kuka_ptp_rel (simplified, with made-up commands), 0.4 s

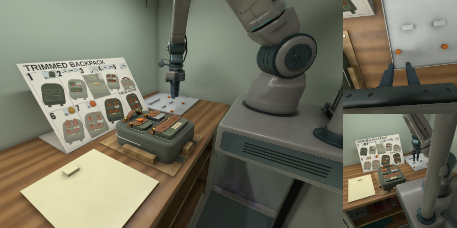R joints -30 40 -48 125 51 38 -56, 461 -69 98, 0 0 -100, 3 -100 0, 26. Torso joints 556. Base. Camera 94 587 324, 46 -79 -40, -86 -51 3

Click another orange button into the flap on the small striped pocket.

PTP_REL {A1 14.18, A2 5.91, A3 2.30, A4 -6.89, A5 2.37, A6 1.93, A7 -10.92}
